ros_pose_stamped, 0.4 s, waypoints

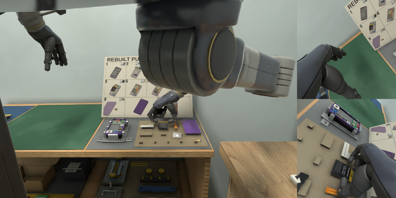R 544 -184 15, -1 0 -100, 13 99 0, 24, tips 17 19 107, 16 74 108, 6 44 74, -10 40 66, -21 39 60. L 490 190 271, 0 0 -100, -100 0 0, 96, tips 15 12 123, 21 -106 124, 4 -106 125, -13 -107 122, -28 -104 102. Base. Camera -192 -174 362, 95 6 -31, 5 -100 -3
right_pose: {position: {x: 0.5438, y: -0.1837, z: 0.0153}, orientation: {x: -0.065, y: -0.998, z: 0.001, w: 0.004}}
right_gripper: {position: 0.0245}
right_thumb: {thumb_x: 0.0167, thumb_y: 0.0195, thumb_z: 0.1066}
right_index: {index_x: 0.0163, index_y: 0.0741, index_z: 0.1079}
right_middle: {middle_x: 0.0063, middle_y: 0.0438, middle_z: 0.0745}
right_ring: {ring_x: -0.0098, ring_y: 0.0403, ring_z: 0.0657}
right_little: {little_x: -0.0215, little_y: 0.0389, little_z: 0.0598}
left_pose: {position: {x: 0.4897, y: 0.1897, z: 0.2707}, orientation: {x: 0.707, y: -0.707, z: -0.001, w: 0.000}}
left_gripper: {position: 0.0960}
left_thumb: {thumb_x: 0.0151, thumb_y: 0.0120, thumb_z: 0.1231}
left_index: {index_x: 0.0211, index_y: -0.1057, index_z: 0.1242}
left_middle: {middle_x: 0.0040, middle_y: -0.1062, middle_z: 0.1253}
left_ring: {ring_x: -0.0125, ring_y: -0.1069, ring_z: 0.1216}
left_little: {little_x: -0.0281, little_y: -0.1044, little_z: 0.1022}
base: {forward: 0.0000, left: 0.0000, turn_left: 0.000}

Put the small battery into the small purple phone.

right_pose: {position: {x: 0.5436, y: -0.1834, z: 0.0059}, orientation: {x: -0.065, y: -0.998, z: 0.002, w: 0.003}}
right_thumb: {thumb_x: 0.0167, thumb_y: 0.0192, thumb_z: 0.1065}
right_index: {index_x: 0.0161, index_y: 0.0741, index_z: 0.1079}
right_middle: {middle_x: 0.0063, middle_y: 0.0438, middle_z: 0.0746}
right_ring: {ring_x: -0.0098, ring_y: 0.0401, ring_z: 0.0652}
right_little: {little_x: -0.0213, little_y: 0.0389, little_z: 0.0599}
left_pose: {position: {x: 0.4895, y: 0.1897, z: 0.2708}, orientation: {x: 0.707, y: -0.707, z: -0.001, w: 0.000}}
base: {forward: 0.0000, left: -0.0001, turn_left: 0.000}
